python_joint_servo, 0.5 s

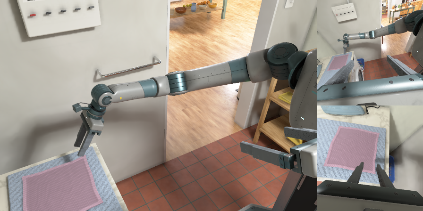R joints 55 44 -37 65 -128 72 7, 817 -516 993, 50 0 -87, -1 -100 0, 50. L joints 62 30 -24 128 -75 85 -3, 443 26 1331, -4 -86 -51, -100 7 -3, 128. Torso joints 820. Camera 891 294 1763, -39 -71 -59, -88 48 0
right.servo_j([0.958, 0.762, -0.643, 1.135, -2.230, 1.253, 0.117])
right.gripper.move(0.050)
left.servo_j([1.087, 0.516, -0.412, 2.243, -1.313, 1.482, -0.059])
left.gripper.move(0.128)
torso.move(0.820)

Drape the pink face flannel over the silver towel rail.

right.servo_j([0.942, 0.692, -0.663, 0.962, -2.243, 1.120, 0.040])
left.servo_j([1.087, 0.516, -0.412, 2.244, -1.312, 1.482, -0.058])
